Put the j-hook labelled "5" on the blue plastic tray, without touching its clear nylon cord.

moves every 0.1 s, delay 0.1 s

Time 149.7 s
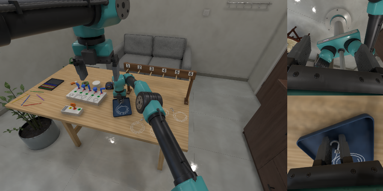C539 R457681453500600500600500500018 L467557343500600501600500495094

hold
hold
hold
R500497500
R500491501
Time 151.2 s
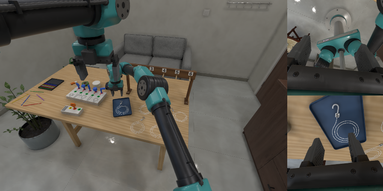C539 R455655444500600500600500500052 L467557343500600501600500495094

hold
R500500500
hold
hold
hold
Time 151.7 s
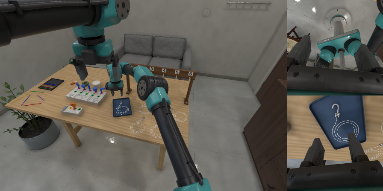C539 R455655444500600500600500500052 L467557343500600501600500495094

hold
hold
hold
hold
hold
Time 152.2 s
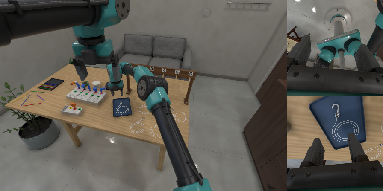C539 R455655444500600500600500500052 L467557343500600501600500495094

done
